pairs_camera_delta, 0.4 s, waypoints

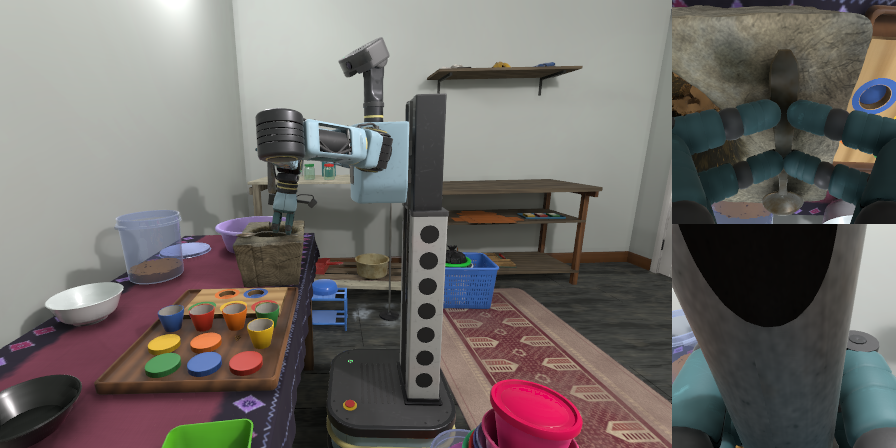R -335 -290 1429, -96 13 -24, -26 -21 94, 0, tips 19 12 115, 19 -17 84, -19 -20 80, -19 10 103. L -161 37 1018, -14 97 21, 6 22 -97, 3, tips 18 9 108, 19 -10 108, -19 -8 108, -19 8 107. Base. Camera 1106, -2 -97 -22

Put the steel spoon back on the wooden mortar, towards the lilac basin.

R: position x=+0 y=-2 z=-2 rotation rx=+0.6 ry=+0.3 rz=-1.3 thumb thumb_x=+0 thumb_y=+12 thumb_z=-10 index index_x=+0 index_y=-4 index_z=+1 middle middle_x=+0 middle_y=-3 middle_z=+4 ring ring_x=+0 ring_y=+8 ring_z=-11 | L: position x=+0 y=-33 z=-8 rotation rx=+0.0 ry=+0.0 rz=+0.1 grip=-3 thumb thumb_x=+0 thumb_y=-3 thumb_z=-2 index index_x=+0 index_y=+4 index_z=-3 middle middle_x=+0 middle_y=+4 middle_z=-2 ring ring_x=+0 ring_y=-3 ring_z=-2 | base forward=+0 left=+0 turn_left=+0.0
